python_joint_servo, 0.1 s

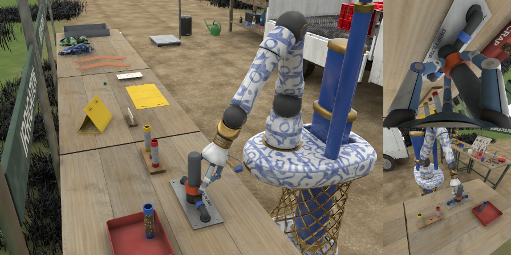R joints -54 18 -28 131 -12 8 36, 463 175 61, 44 5 -89, 89 8 45, 44, tips 0 -12 146, 35 18 147, -33 20 147. Torso joints 466. Base. Camera 764 1032 743, -26 -85 -46, -95 30 0
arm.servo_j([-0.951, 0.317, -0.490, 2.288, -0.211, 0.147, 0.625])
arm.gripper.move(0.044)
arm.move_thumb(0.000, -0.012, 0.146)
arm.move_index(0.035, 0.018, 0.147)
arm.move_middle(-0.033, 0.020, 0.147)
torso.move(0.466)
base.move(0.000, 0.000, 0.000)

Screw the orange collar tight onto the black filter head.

arm.servo_j([-1.214, 0.416, -0.699, 2.208, -0.240, 0.272, 1.001])
arm.gripper.move(0.029)
arm.move_thumb(0.000, -0.001, 0.141)
arm.move_index(0.019, 0.011, 0.143)
arm.move_middle(-0.017, 0.017, 0.143)
